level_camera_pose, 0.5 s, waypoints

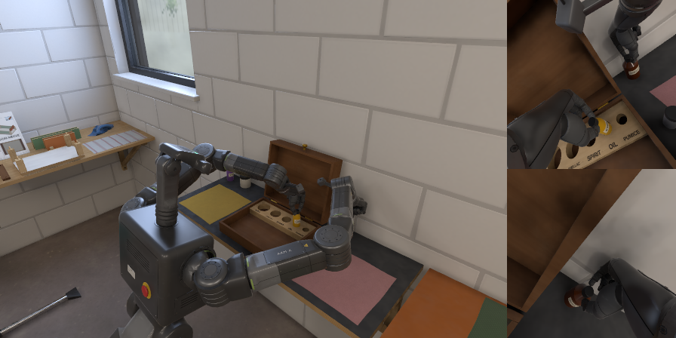R 358 769 1052, 0 100 1, 72 -1 70, 16, tips 15 25 124, 15 69 125, 6 43 74, -10 40 66, -21 39 60. L 153 751 1083, 3 100 -4, -71 0 -70, 4, tips 15 -34 124, 15 -62 125, 7 -45 62, -10 -43 56, -22 -42 51. Base. Camera 861, -1 46 89, 100 3 0
R589692513500600501572499570016t500500500i500500500m500500500r500500500l500500500 L538688521503600496429500430004t500500500i500500500m500500500r500500500l500500500 B500500500

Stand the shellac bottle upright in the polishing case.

R589693513500600500572499570000t500507500i500491500 L538691521504600496429500430000t502485495i503515495r500501501l501501501
